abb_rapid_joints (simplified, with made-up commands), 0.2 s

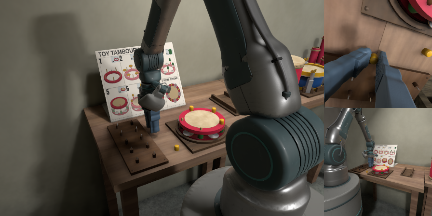R joints -15 29 119 1 38 -85, 452 119 31, -11 -2 -99, -98 -18 11, 15. Torso joints 45. Camera -230 273 491, 85 -23 -48, -27 -96 -1
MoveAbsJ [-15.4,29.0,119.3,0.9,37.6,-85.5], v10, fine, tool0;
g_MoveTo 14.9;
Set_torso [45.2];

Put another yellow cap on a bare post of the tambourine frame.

MoveAbsJ [-15.3,28.7,119.3,0.8,38.0,-86.0], v20, fine, tool0;
g_MoveTo 14.0;
